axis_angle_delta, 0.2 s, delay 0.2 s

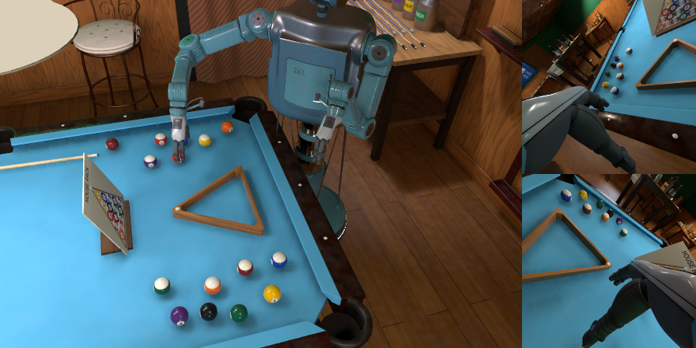R 495 -361 930, -18 -3 -98, 94 29 -18, 96, tips 15 -12 123, 21 106 124, 4 106 125. L 379 156 1018, 0 0 -100, -100 0 0, 96, tips 15 12 123, 21 -106 124, 4 -106 125. Base. Camera 1595 477 2063, -66 -31 -68, -43 90 1

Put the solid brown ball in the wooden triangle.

right position: 0.3 -2.2 -1.3; rotation: -0.68 -0.66 0.33 1.4
left position: 0.0 0.0 0.0
base: 0.0 0.0 0.0
